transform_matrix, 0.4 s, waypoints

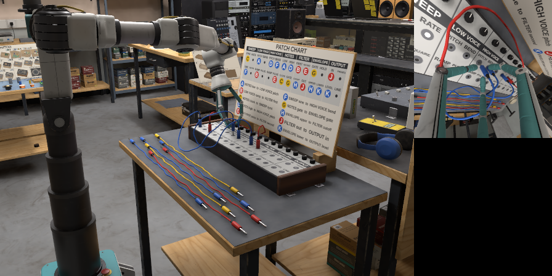R 646 -29 107, 9 -42 -90, 23 -87 43, 31, tips 0 -22 199, 19 11 199, -19 11 199. Base. Camera -19 -1448 607, 34 88 -34, 93 -37 -2
matrix: 0.970 0.227 0.091 0.646 0.244 -0.872 -0.425 -0.029 -0.017 0.434 -0.901 0.107; gripper: 0.031; thumb: 0.000 -0.022 0.199; index: 0.019 0.011 0.199; middle: -0.019 0.011 0.199
base: 0.000 0.000 0.000

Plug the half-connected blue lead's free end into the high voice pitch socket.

matrix: 0.969 0.246 0.028 0.648 0.248 -0.959 -0.134 -0.031 -0.006 0.137 -0.991 0.123; middle: -0.019 0.011 0.200
